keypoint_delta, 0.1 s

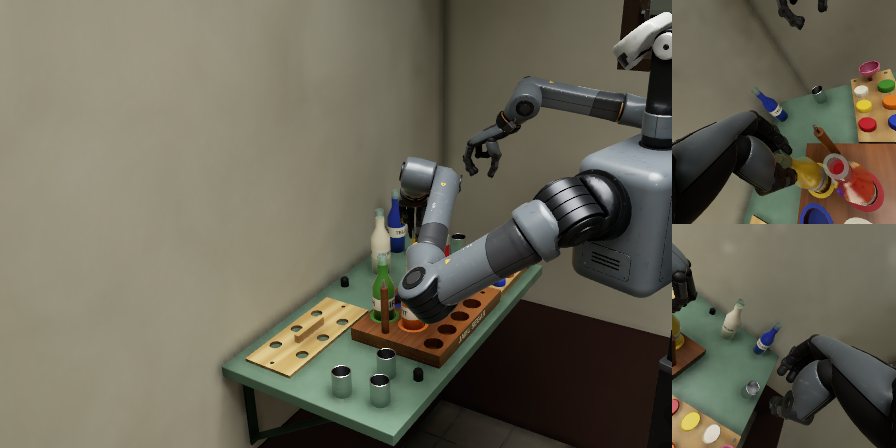R 349 694 1827, 0 100 0, -82 0 57, 32, tips 17 23 123, 26 71 124, 6 71 124, -13 40 66. L 158 780 1633, -1 100 -2, 6 -2 -100, 20, tips 17 -29 124, 25 -65 125, 6 -65 125, -14 -43 56. Base. Camera 960, -2 41 91, 100 5 0

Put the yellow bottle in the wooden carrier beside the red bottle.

R500500500503500497496500503t500500500i500500500m500500500r500500499 L499498500501500494501501507t500505500i500495500m500494500r500500502 B500500500
